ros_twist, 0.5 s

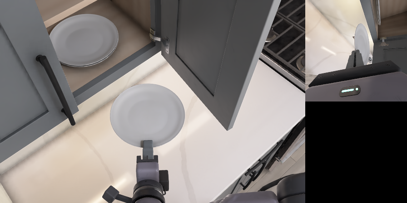R 431 57 533, 70 -56 -43, 34 -27 90, 3. Camera 141 265 1296, 43 -34 -84, -64 -76 -2

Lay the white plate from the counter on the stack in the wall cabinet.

twist: {linear: {x: 0.096, y: -0.037, z: 0.181}, angular: {x: -0.02, y: -0.01, z: 0.40}}
gripper: {position: 0.000}
